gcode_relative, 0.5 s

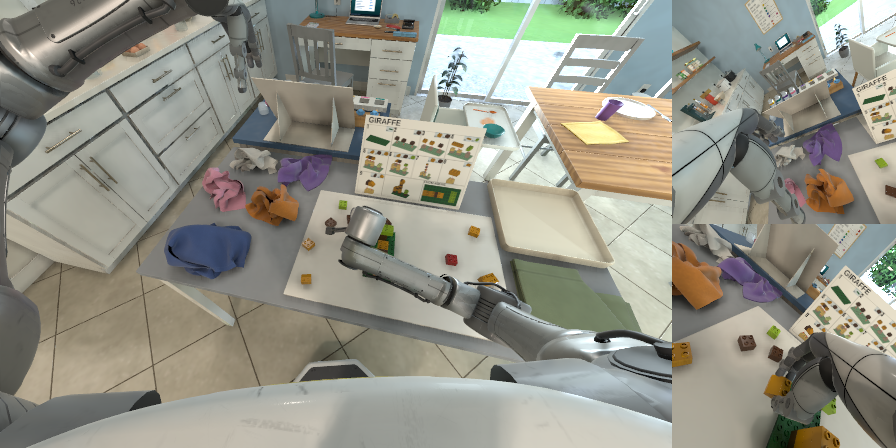R 555 -96 84, 1 -1 -100, 99 -16 1, 26, tips 15 30 133, 26 72 135, 8 72 134, -11 45 61. L 688 141 515, 0 0 -100, -100 0 0, 104, tips 9 10 133, 25 -112 135, 6 -113 135, -11 -113 131. Base. Camera 130 -4 724, 59 -4 -81, -6 -100 0

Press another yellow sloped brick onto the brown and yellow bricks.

T1 G91 G1 X-35.7 Y-32.8 Z43.5 A0.1 B-0.1 C37.8 S10.8
T1 M100 (ring) 0.0 0.9 -0.3
T2 G91 G1 X0.0 Y-0.9 Z0.1
